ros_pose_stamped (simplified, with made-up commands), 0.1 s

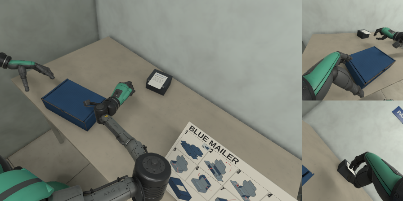R 634 -91 116, 68 -12 -72, 73 18 66, 17, tips 16 33 123, 23 65 125, 6 66 124, -10 40 65, -21 39 58. L 446 269 131, -14 -66 -74, -97 24 -3, 96, tips 15 12 123, 21 -105 124, 4 -106 125, -13 -106 122, -28 -103 103. Base. Camera 127 -392 775, 61 21 -76, 47 -88 13
right_pose: {position: {x: 0.6341, y: -0.0906, z: 0.1159}, orientation: {x: 0.611, y: 0.699, z: 0.192, w: 0.318}}
right_gripper: {position: 0.0172}
right_thumb: {thumb_x: 0.0159, thumb_y: 0.0332, thumb_z: 0.1226}
right_index: {index_x: 0.0228, index_y: 0.0653, index_z: 0.1246}
right_middle: {middle_x: 0.0063, middle_y: 0.0656, middle_z: 0.1238}
right_ring: {ring_x: -0.0096, ring_y: 0.0403, ring_z: 0.0649}
right_little: {little_x: -0.0211, little_y: 0.0390, little_z: 0.0583}
left_pose: {position: {x: 0.4457, y: 0.2691, z: 0.1314}, orientation: {x: 0.572, y: -0.736, z: 0.234, w: 0.276}}
left_gripper: {position: 0.0960}
left_thumb: {thumb_x: 0.0148, thumb_y: 0.0125, thumb_z: 0.1229}
left_index: {index_x: 0.0208, index_y: -0.1054, index_z: 0.1243}
left_middle: {middle_x: 0.0041, middle_y: -0.1064, middle_z: 0.1253}
left_ring: {ring_x: -0.0129, ring_y: -0.1064, ring_z: 0.1216}
left_little: {little_x: -0.0280, little_y: -0.1032, little_z: 0.1029}
base: {forward: 0.0000, left: 0.0000, turn_left: 0.000}

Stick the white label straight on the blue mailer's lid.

right_pose: {position: {x: 0.6798, y: -0.1248, z: 0.1110}, orientation: {x: 0.610, y: 0.669, z: 0.220, w: 0.364}}
right_gripper: {position: 0.0296}
right_thumb: {thumb_x: 0.0152, thumb_y: 0.0244, thumb_z: 0.1243}
right_index: {index_x: 0.0234, index_y: 0.0688, index_z: 0.1253}
right_middle: {middle_x: 0.0063, middle_y: 0.0691, middle_z: 0.1251}
right_ring: {ring_x: -0.0101, ring_y: 0.0403, ring_z: 0.0663}
right_little: {little_x: -0.0211, little_y: 0.0390, little_z: 0.0601}
left_pose: {position: {x: 0.4455, y: 0.2692, z: 0.1313}, orientation: {x: 0.572, y: -0.736, z: 0.234, w: 0.276}}
left_thumb: {thumb_x: 0.0148, thumb_y: 0.0126, thumb_z: 0.1231}
left_index: {index_x: 0.0208, index_y: -0.1054, index_z: 0.1245}
left_middle: {middle_x: 0.0041, middle_y: -0.1065, middle_z: 0.1252}
left_ring: {ring_x: -0.0129, ring_y: -0.1066, ring_z: 0.1216}
left_little: {little_x: -0.0282, little_y: -0.1048, little_z: 0.1026}
